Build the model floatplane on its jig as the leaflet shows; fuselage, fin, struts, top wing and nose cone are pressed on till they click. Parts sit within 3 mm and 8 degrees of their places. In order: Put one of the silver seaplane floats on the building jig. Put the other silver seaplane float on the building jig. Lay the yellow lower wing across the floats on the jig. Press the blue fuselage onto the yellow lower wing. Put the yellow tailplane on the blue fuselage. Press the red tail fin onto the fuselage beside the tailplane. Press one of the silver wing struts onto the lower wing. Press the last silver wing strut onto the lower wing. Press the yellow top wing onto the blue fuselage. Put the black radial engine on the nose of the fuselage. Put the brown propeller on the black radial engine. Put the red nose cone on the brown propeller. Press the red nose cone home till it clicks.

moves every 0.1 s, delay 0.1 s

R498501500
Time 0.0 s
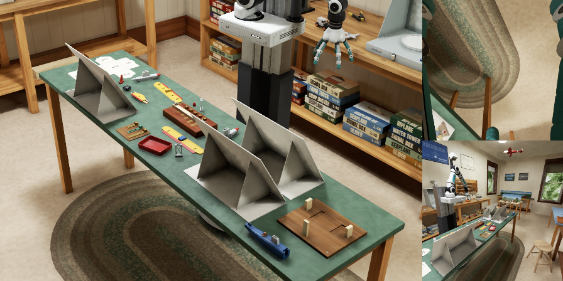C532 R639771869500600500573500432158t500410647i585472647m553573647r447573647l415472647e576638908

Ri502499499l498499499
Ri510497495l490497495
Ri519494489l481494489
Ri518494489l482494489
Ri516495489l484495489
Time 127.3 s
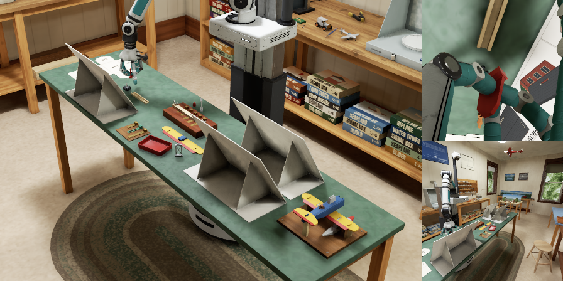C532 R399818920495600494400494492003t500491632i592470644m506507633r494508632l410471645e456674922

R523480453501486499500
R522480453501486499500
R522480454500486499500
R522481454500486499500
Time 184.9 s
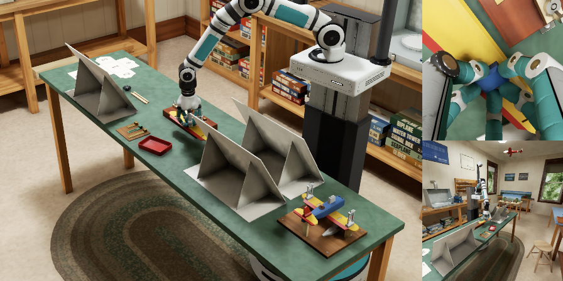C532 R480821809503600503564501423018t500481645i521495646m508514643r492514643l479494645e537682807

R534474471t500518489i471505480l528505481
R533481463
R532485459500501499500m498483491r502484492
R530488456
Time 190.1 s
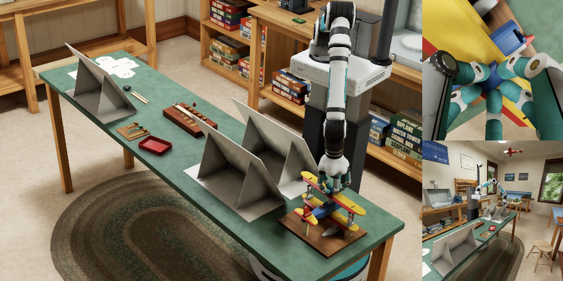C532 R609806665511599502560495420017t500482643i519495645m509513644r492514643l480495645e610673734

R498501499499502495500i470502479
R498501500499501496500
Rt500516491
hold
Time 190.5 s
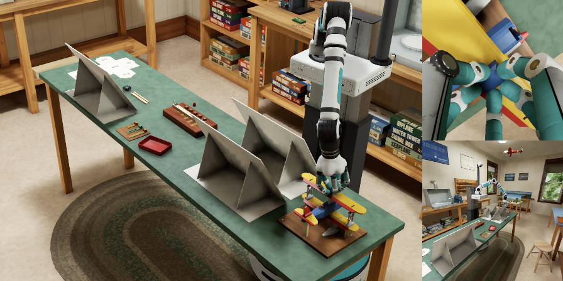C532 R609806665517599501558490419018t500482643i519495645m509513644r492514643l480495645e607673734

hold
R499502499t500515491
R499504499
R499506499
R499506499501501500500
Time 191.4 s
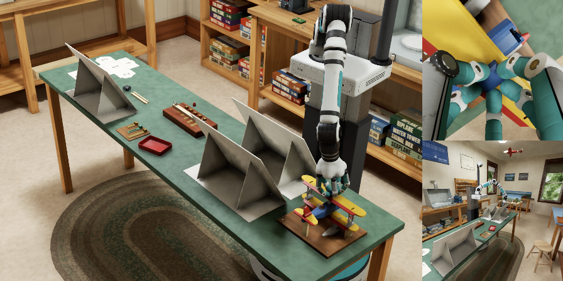C532 R610808665517599501557491419018t500481644i519494645m510513644r492514643l480495645e607676733

hold
R499502499
hold
hold
R498501500t500516491m502487495
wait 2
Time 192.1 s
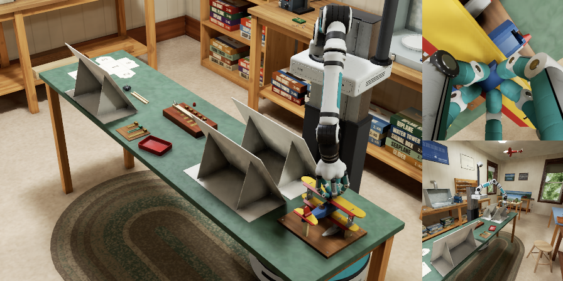C532 R609810665517599501557491419018t500481644i519494645m510513644r492514643l480495645e607676732

hold
R499503499i469503478r495486495
R499505499
R499507499t500515492i470502480
R499509499499499500500
R499511499
R499513499i475507484m487484485r510483486l525507484
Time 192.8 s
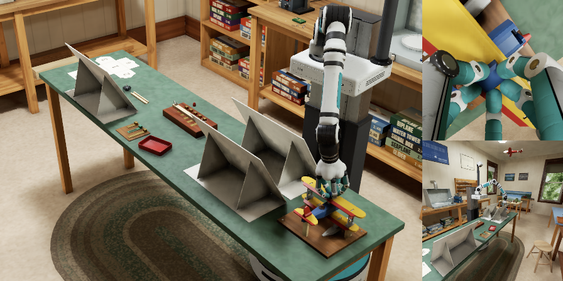C532 R609810665517598501558491419018t500481644i519494645m510513644r492513643l480494645e607677732

hold
hold
R499512499
hold
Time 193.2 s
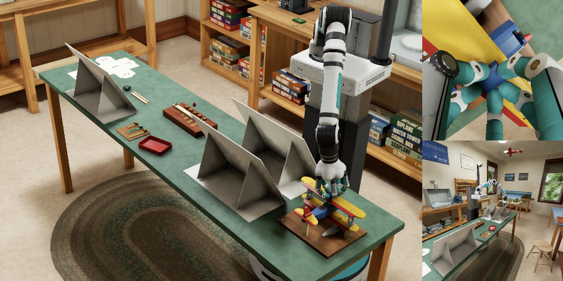C532 R609810665517598501558491419017t500481644i520495645m508513643r493514643l480495645e607677732

hold
R499511499t500508496i487504493m495491494r505491494l513503493
R500509499t500499500i499500500m500499500r500499500l501500500
R500508499i501500500m500501500r499500500l499500500
R500506500m501501500r499501500
R500505500t500500499i501500500m501502500l498500500
R500503499t500499499i501499500r498502500l498499500
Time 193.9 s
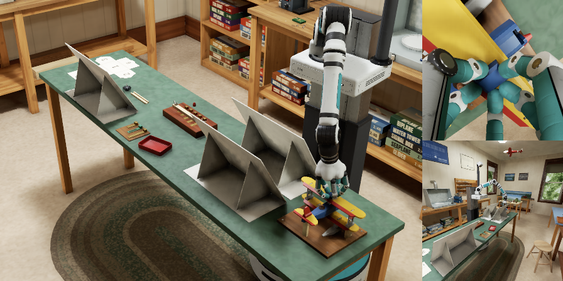C532 R609810664517598501558491419019t500479644i521495645m508514643r493515643l480495644e607677732

R499502500t500495500i505498501m503505501r495505501l494498501
R499499500t500490502i510496502m507509502r491510503l490496502
R499492500t500489502i511495502m508509502r491509503l489495502
R499484499t500494502i506497501m507507502l493496501
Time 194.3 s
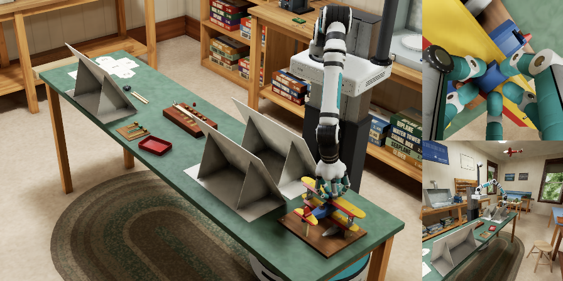C532 R609810665517599501558491419031t500474644i525493645m511518644r489519644l475493645e607676732

R498479500r496503501l498499500
R498478500i499500500r498502501l501500500
R499487500
R499497499
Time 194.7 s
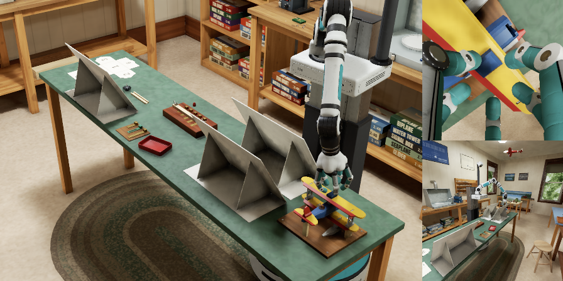C532 R609801665517599500558490419047t500468646i531490646m518525646r482525646l468490646e608671735

Rr499500500
R498501499
Ri501500500m501501500l500500501
Rt500492503i511496503m506507503r495507503l488496504
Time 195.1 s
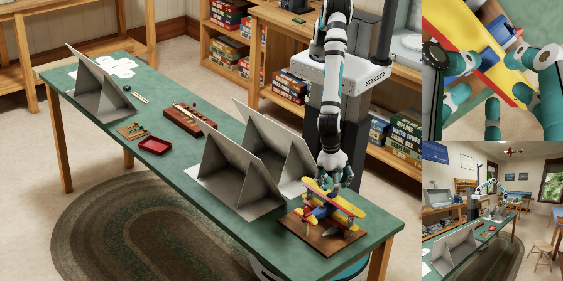C532 R609800664517599501558490419047t500468646i530490646m518525646r481526646l469490646e608670736

Rt500473506i538488505m516522506r484522506l460487504
Rt500459503i562480495m524533503r476533503l436479493
Rt500455497i567478482m528539497r472539497l435479482
Ri546485479m521529495r480528495l462487484
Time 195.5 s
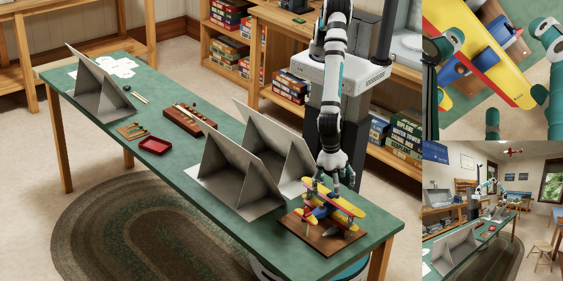C532 R609800664517599501558490419111t500435652i577475650m537550652r463551652l421475649e608670736

Rt500481496i523492485l484495490
Ri508497493m504506498l490497492
Rt500496499i507498494l491497493
Rt500500499i504499496
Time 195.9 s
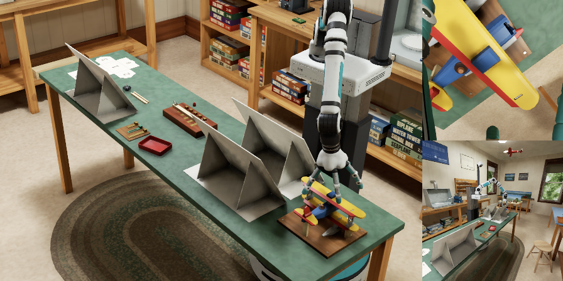C532 R609800664517599501558490419158t500409647i610464632m553573647r448572647l391465633e608670736

R497501501t500503500m499499500r500499500
R491498508501502500500t500506500m497496500r502496500
R483495517501503500500t500509500m495493499r505494499
R474492525501504500500t500510500m494492499r506492499
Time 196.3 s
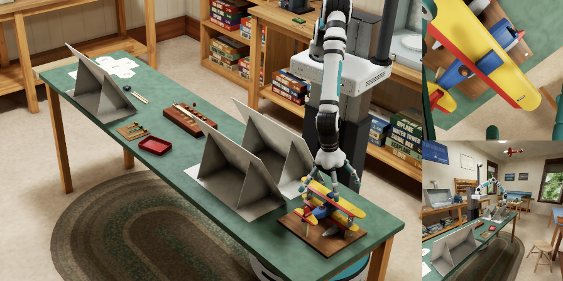C532 R607799667517599501557491418156t500414647i610464632m550570647r449569647l388463630e607669737

R469491530501505501500t500510500m494492499r506492499
R465490533501506501500t500508500m494492500r506492500
R464490535501506501500t500506500m494492500r506492500
R463490536501506501500t500505500m494491500r506491500
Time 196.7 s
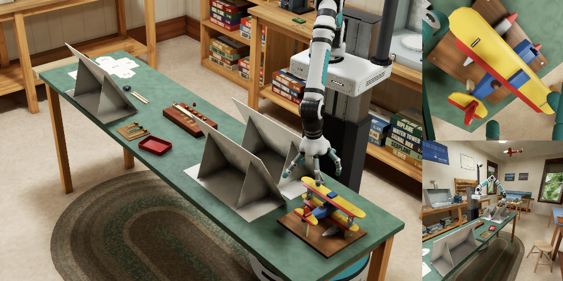C532 R594794680516599500550492414131t500426647i610464632m543559646r457559647l388463630e601661744

R463491535502507501500t500506500m494491500r507491500
R463491535502507501500t500507500m493491500r507491500
R462491535502507501500t500508500m493491500r507491500
R462491535501507501500t500508500m493490500r507490500
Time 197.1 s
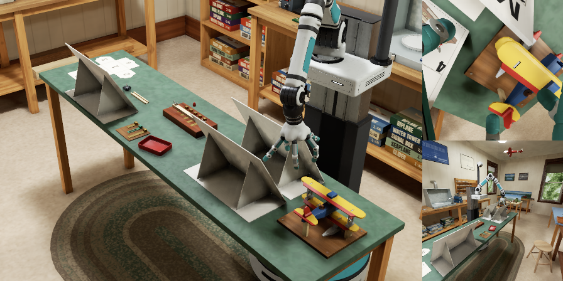C532 R578789696515599500541494409108t500434647i610464632m535549646r465549647l388463630e595653754

R462492534501507502500t500508500m493490500r507490500
R462492534502507502500t500508500m493490499r507490499
R462492534502507501500t500508500m493490495r507490495
R461492534502507501500t500509500m493491491r507491491
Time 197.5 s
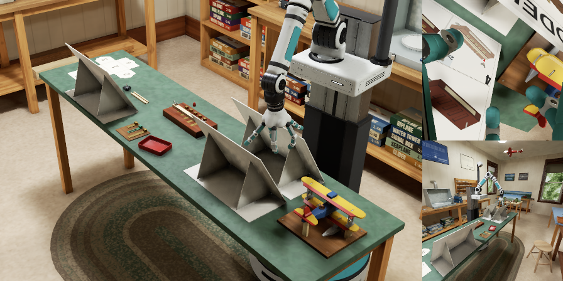C532 R562785711513599500531496405082t500444647i610464632m527537646r473537646l388463630e589648764

R461493534502507501500t500510500m494491489r506491488
R462493533501507502500t500511497m494492491r506492491
R463493532501507502500t500511493m494492495r506492495
R466494529501507501500t500511489m494492498r506491498
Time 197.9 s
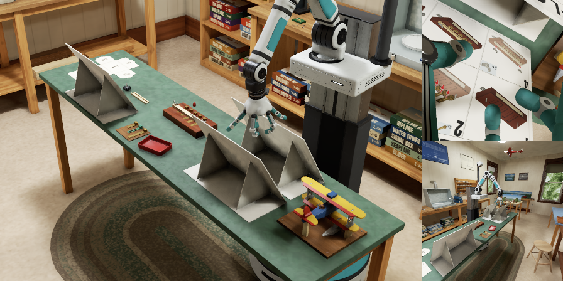C532 R546781726511599500521497402055t500457645i610464632m519526634r482525634l388463630e584645772

R470496525502506501500t500511489m494492499r506492499
R476497520502505501500t500510492m497495499r503495499
R481497515501504501500t500509497m497495500r503496500
R488499508t500507499m497496500r503496500
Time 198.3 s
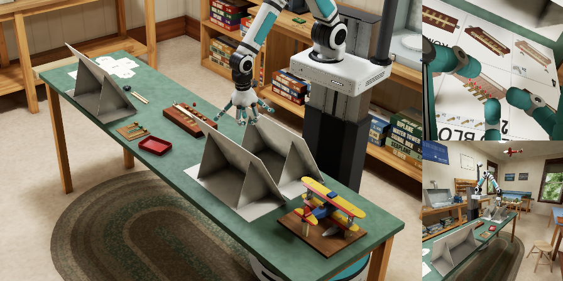C532 R534779737510599500512499401032t500471633i610464632m513518633r487517633l388463630e580644778

Rt500506500
Rt500505500
Rt500506500
Rt500505500
